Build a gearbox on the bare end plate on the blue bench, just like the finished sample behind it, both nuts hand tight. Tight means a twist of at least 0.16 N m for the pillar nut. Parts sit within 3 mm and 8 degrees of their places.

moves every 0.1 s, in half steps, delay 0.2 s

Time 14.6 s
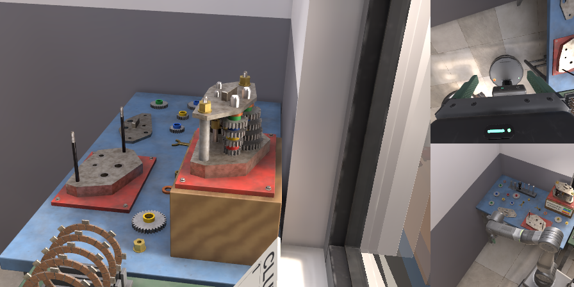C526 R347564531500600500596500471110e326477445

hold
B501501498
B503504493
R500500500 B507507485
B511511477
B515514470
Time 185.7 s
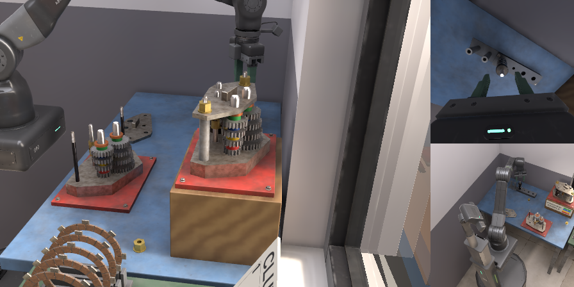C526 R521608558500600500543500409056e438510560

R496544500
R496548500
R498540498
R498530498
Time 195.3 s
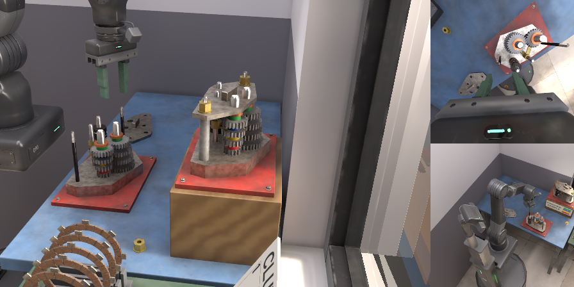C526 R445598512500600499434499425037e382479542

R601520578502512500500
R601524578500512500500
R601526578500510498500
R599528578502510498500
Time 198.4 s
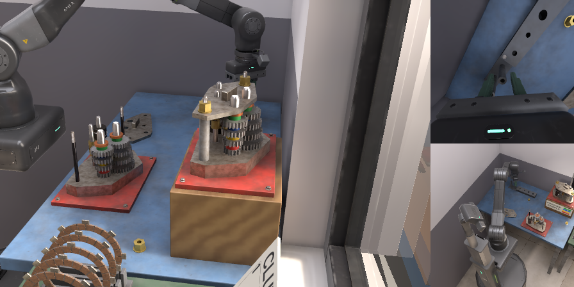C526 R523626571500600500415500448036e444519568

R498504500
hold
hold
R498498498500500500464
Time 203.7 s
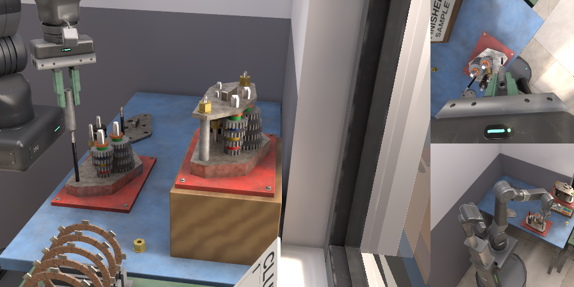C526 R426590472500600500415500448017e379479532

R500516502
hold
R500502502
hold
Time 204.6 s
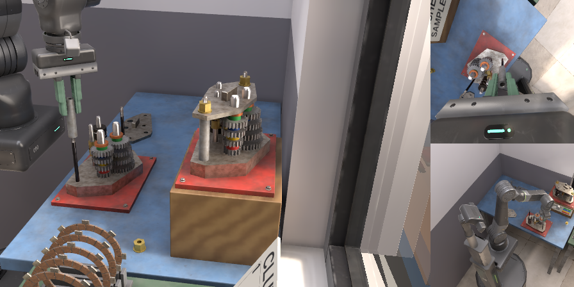C526 R427595472500600500415500448017e381480530

R500582500
R500582502
R500570502
R500554502
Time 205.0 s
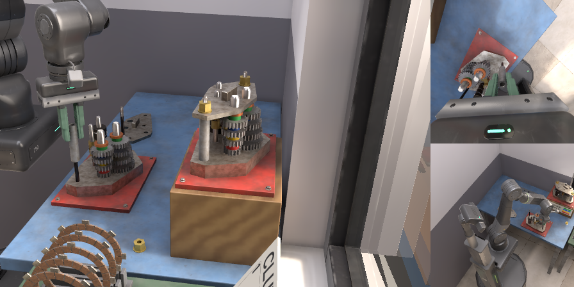C526 R427611472500600500415500448017e389483524

R500532502
R500516500
hold
hold
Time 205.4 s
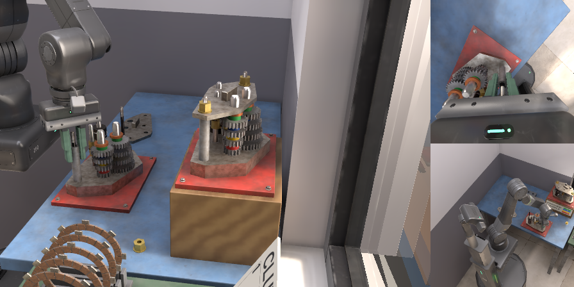C526 R427621472500600500415500448017e397487518

R500500502500500500511
hold
hold
hold
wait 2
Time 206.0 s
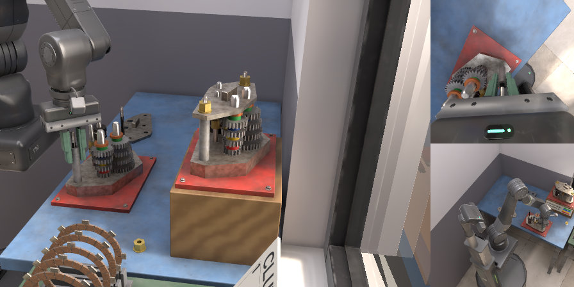C526 R427621472500600500415500448027e397487517

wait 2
R498484502
R498464502
R498432502
R500408502
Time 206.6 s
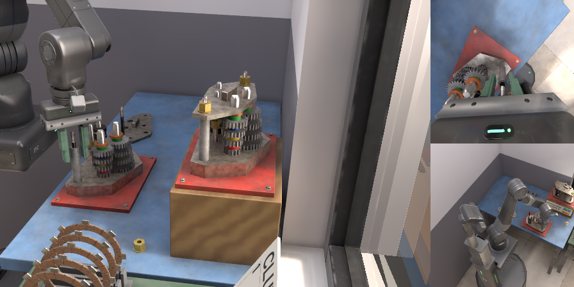C526 R427619472500600500415500448028e396487518

R504398506
R511404517500498500500
R534424542500492502500
R558446568500488502508
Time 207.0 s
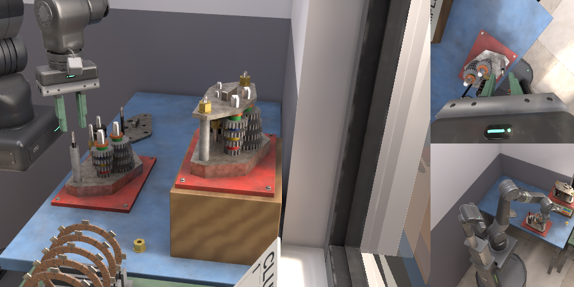C526 R427600473501600500415500448028e386481527

R575470585500484500500
R580488593500482500500
R584502597502482500500
R586510597502484498500
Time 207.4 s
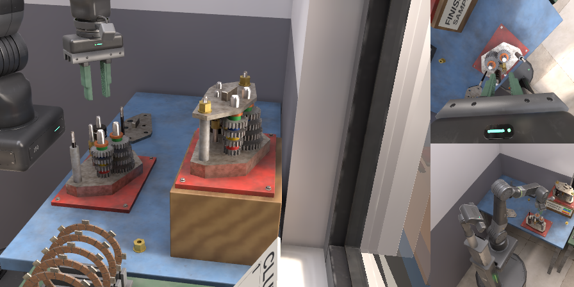C526 R440590487500600499420499440029e381479535

R586516597502484498500
R584518597500482500500
R584524595500482500500
R584526595502482498500
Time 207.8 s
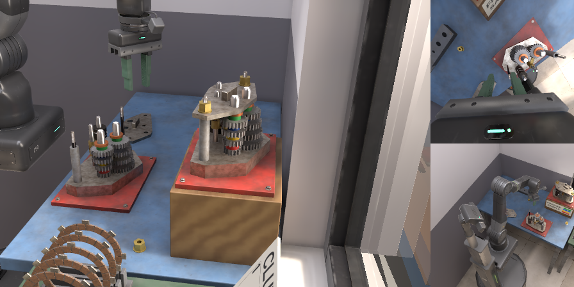C526 R458592508500600499428499431036e388480539

R584528595502482498500
R582530595502484498500
R582532595502484500500
R582532593500482500500
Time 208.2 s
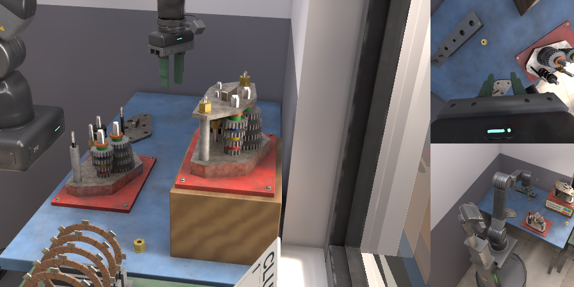C526 R477597528500600499438499422036e401485545

R582534593500482498500
R580536593502484498500
R580536593502484498500
R580538593500482498500
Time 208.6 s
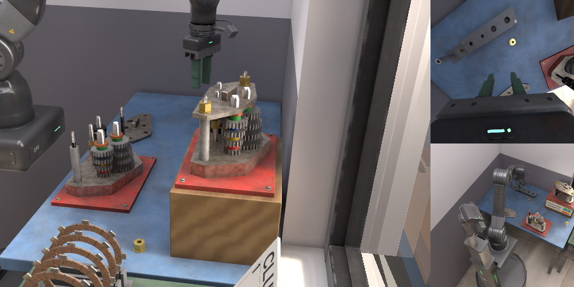C526 R494604548499600499448499415036e416492553

R580540593500482498500
R581540589502484498500
R575540583502486500500
R566538574502486500500
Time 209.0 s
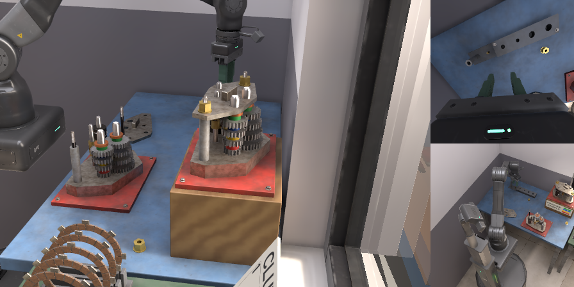C526 R512612568500600499459499409036e431504563

R545530553500490498500
R526518530500494498500
R511508513
hold
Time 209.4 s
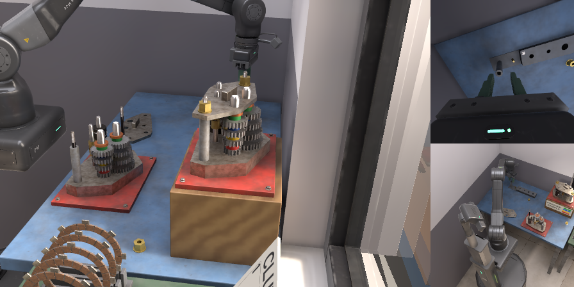C526 R524619582499600499467499406036e442517572

hold
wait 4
R496496496
R496496494
hold
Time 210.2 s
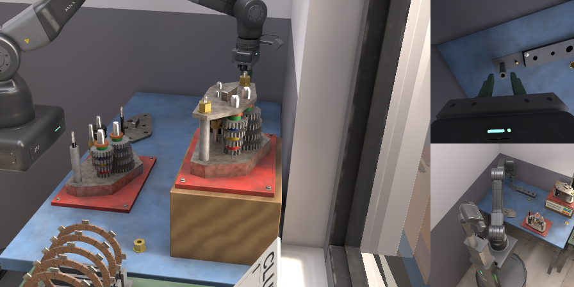C526 R525620583500600500468499405036e443519573

hold
hold
R498510500
R498522500
R498532500
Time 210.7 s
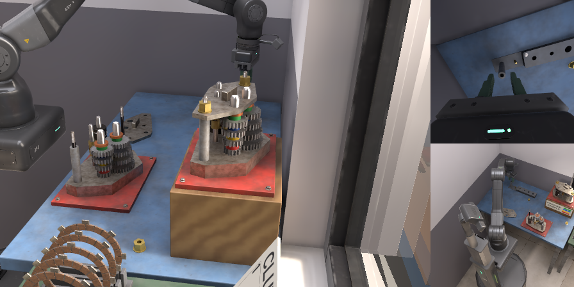C526 R525619582500600500468500405036e443519573

R498532498
R498528498
R498520498
R496510500
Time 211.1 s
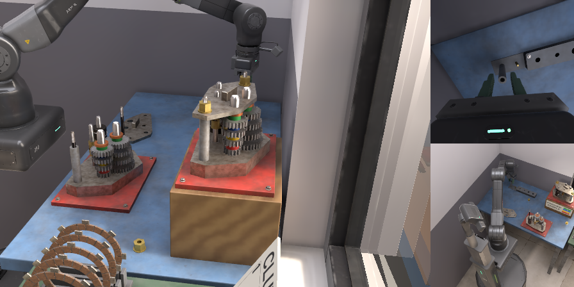C526 R525626583500600500468499405036e445522574

R498504500
hold
R498498498
R498498498500498500464
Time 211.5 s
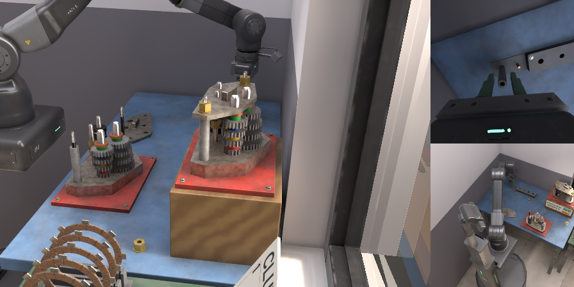C526 R525629583500600500468499405036e446523574

R498498498
hold
hold
hold
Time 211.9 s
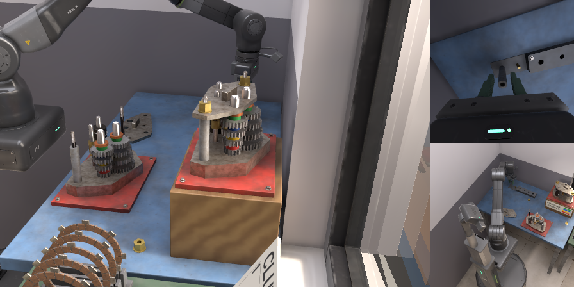C526 R525629583500600499468499405036e446523574

hold
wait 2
R498482498
R498464500502500498500
R498442500
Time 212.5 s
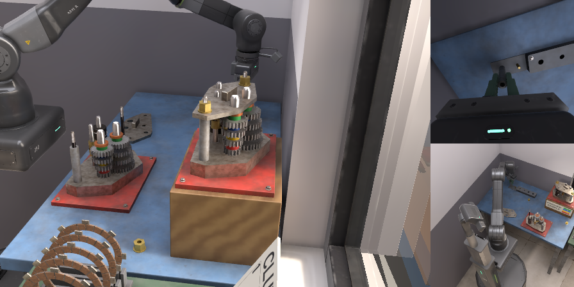C526 R525629582500600499468499405017e446523574

R496428498
R491416491
R481410483
R458410461
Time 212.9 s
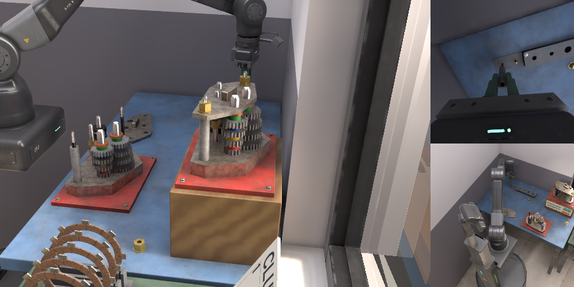C526 R525616582501600500468500405017e442518573

R436416440
R421428423500502502500
R413444417
R409458412
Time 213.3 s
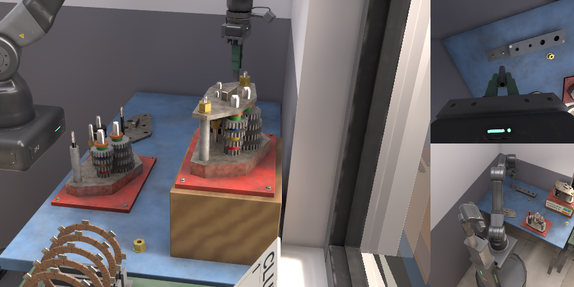C526 R515598573501600501468501405017e431505567

R405464412
R403472412
R403476410
R403482410
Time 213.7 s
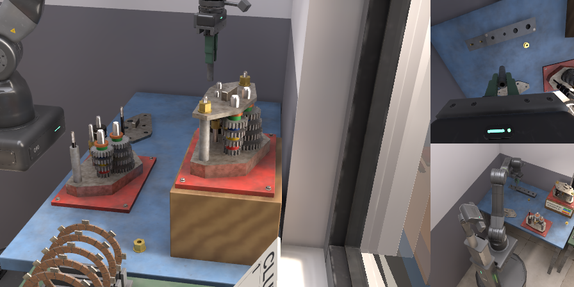C526 R496589555500600501468501405017e414491557

R403486410
R403490410
R403492408
R403498408
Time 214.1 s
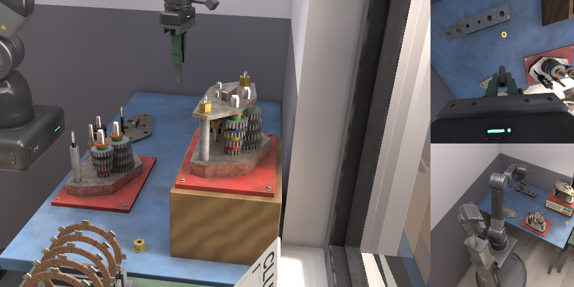C526 R475586536500600501468501405017e397483549

R405502410
R413508419
R424514429
R449518453
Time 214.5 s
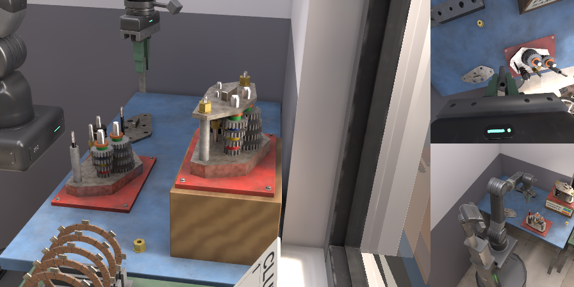C526 R455586517500600501468501405017e383479544

R474520474
R491514491
hold
hold
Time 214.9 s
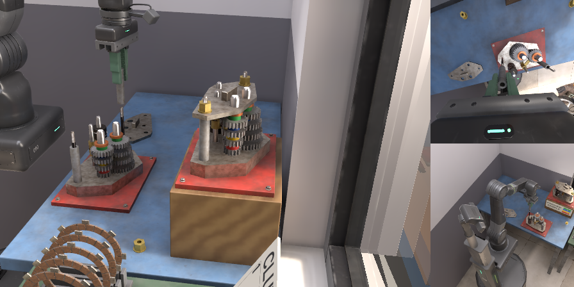C526 R446590508500600500468500405017e378478542

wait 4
R500500502
hold
R500500502
hold
hold
R498506502
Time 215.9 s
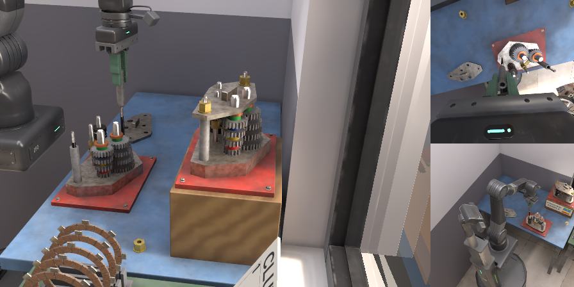C526 R446590508500600500468500405017e378478542

R498512502
R500514500
R500514500
R500510500
hold
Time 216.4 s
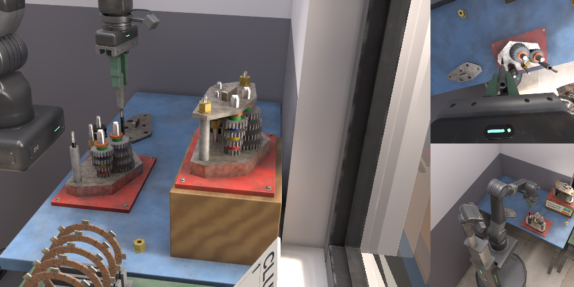C526 R446592508500600500468500405017e380479542

hold
hold
R498510502
R498526502
R498550500
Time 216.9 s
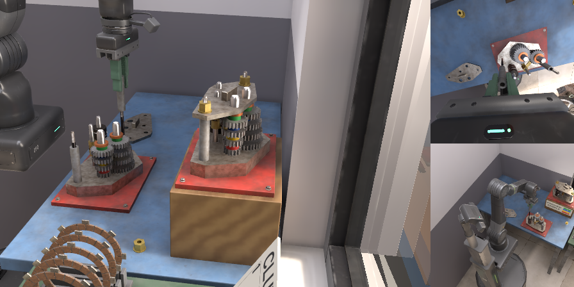C526 R446593508500600500468500405017e381479541

R500570500
R500582500
R500582500
R498570500
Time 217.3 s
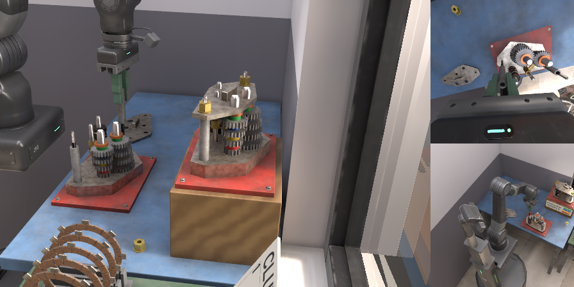C526 R446604508500600500468500405017e388480539

R498554502
R498532502
R500516500
hold
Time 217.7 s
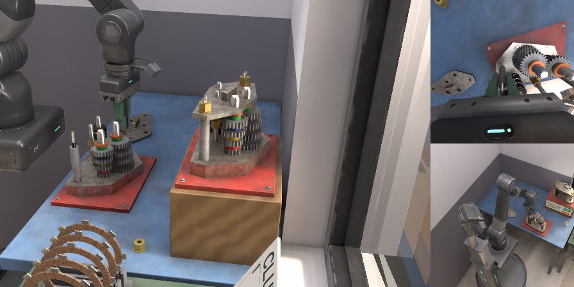C526 R446619508500600500468500405017e401485536

hold
R498500502500500500511
hold
hold
hold
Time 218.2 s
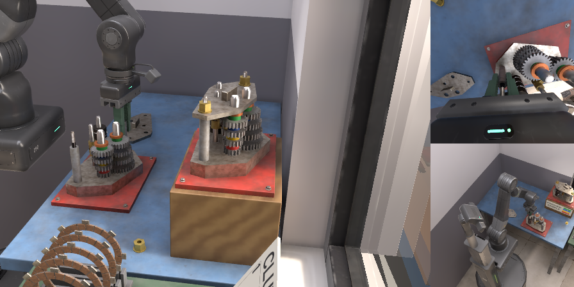C526 R446621508500600500468500405017e403486536

hold
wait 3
R498484500
R498464500
R498432500
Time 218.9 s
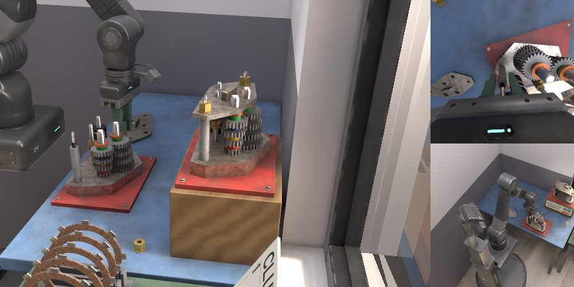C526 R446621508500600500468500405028e403486536

R500408502
R498408504498502500500
R499428512500508500500
R500466538500526500500
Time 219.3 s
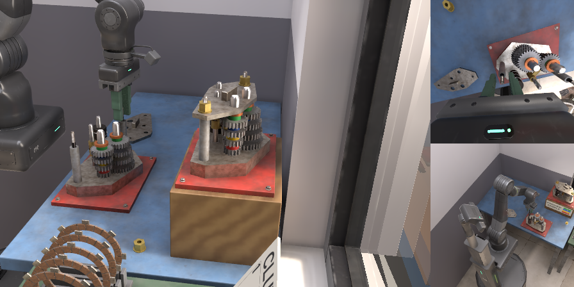C526 R446608508500600500468500405028e391481539

R500502566500548500504
R498536592500564500500
R498556606500576500500
R497570610502580500500
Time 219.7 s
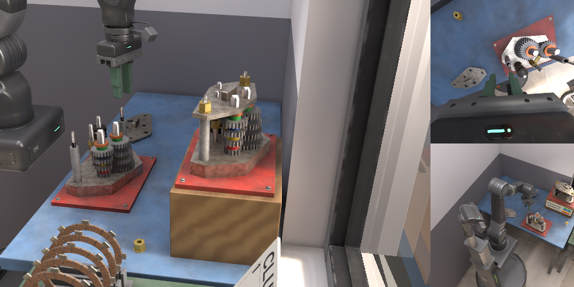C526 R446600516500600500450500413028e383479543

R497576608502578498500
R498578606502576498500
R498580604502574500500
R498578596502568500500
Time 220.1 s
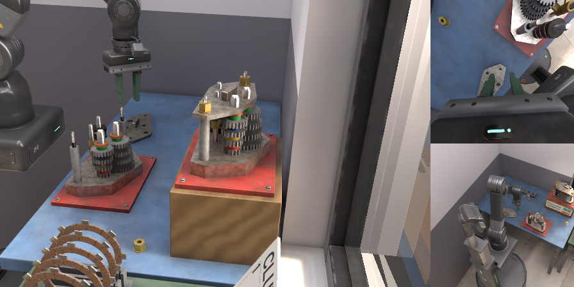C526 R446614539500600499411500454032e391481549

R499572584500560498500
R498556560500544498500
R498536534502526498500
R499516514
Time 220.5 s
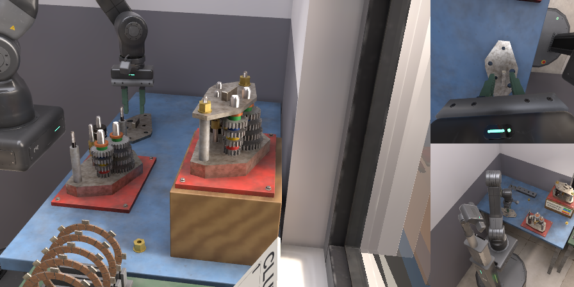C526 R446630559500600499400500502032e406488562

R498506504502502500500
hold
hold
hold
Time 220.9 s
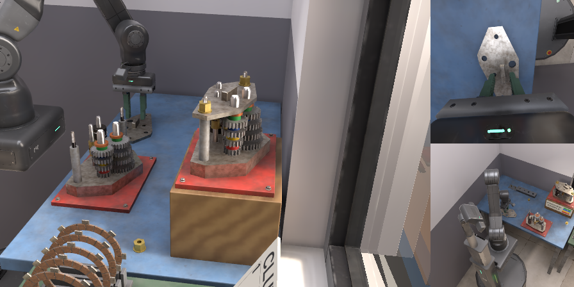C526 R446635564500600500401500514032e410491567

hold
hold
R498498498
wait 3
R498510500500502500500
R496520500
R498524500
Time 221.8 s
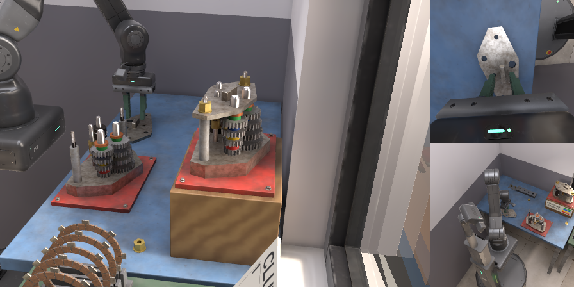C526 R446635564500600500401500514032e410491567

R498520498
R500514498
hold
R498502500
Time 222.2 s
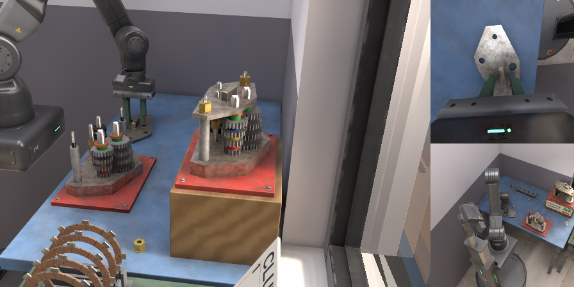C526 R445639564500600500401500515032e415494569

R498500500500500500468
hold
hold
hold
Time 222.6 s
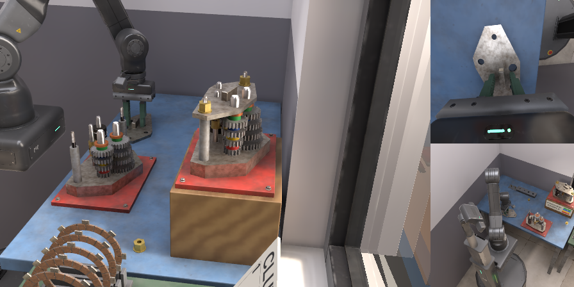C526 R445641564500600500401500515032e416495569

hold
hold
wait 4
R498484498
R498464494500494500500
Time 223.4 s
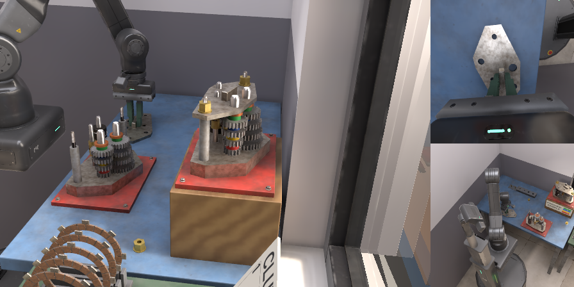C526 R445641564500600500401500515012e416495569

R495436478500476498500
R495414458500454498500
R492404435500434500500
R491406421500418502500
